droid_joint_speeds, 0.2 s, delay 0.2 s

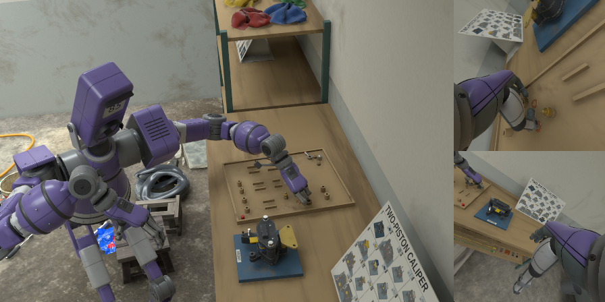R joints 130 42 -65 111 -88 81 -156, 481 -54 1089, 0 1 -100, 67 74 1, 96, tips 15 -12 123, 21 106 124, 4 106 125, -13 107 122. L joints -12 62 50 104 67 -56 -26, 397 576 838, 7 33 -94, -98 20 0, 17, tips 17 -24 106, 17 -70 107, 6 -44 75, -10 -40 66. Torso joints 344. Base. Camera 1479 -371 2014, -71 43 -55, 56 83 -7

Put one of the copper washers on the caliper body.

[0.00, 0.00, 0.00, 0.00, 0.00, 0.00, 0.00, 0.00, 0.000, 0.000, 0.000, 0.000, 0.000, 0.000, 0.000, 0.000, 0.000, 0.000, 0.000, 0.000, 0.00, 0.01, -0.01, -0.01, 0.00, 0.01, 0.00, 0.84, 0.000, -0.019, 0.000, 0.002, 0.012, 0.003, 0.000, 0.000, 0.000, 0.000, 0.000, 0.000, 0.000, 0.000, 0.000, 0.00]
